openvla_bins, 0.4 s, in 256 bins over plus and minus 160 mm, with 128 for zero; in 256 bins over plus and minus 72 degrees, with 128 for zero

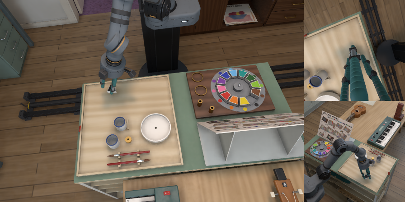R -204 -69 996, -26 48 84, -44 -83 34, 44. Base. Camera 880, -7 -50 -87

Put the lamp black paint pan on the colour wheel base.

209 126 105 127 124 118 69 128 128 128
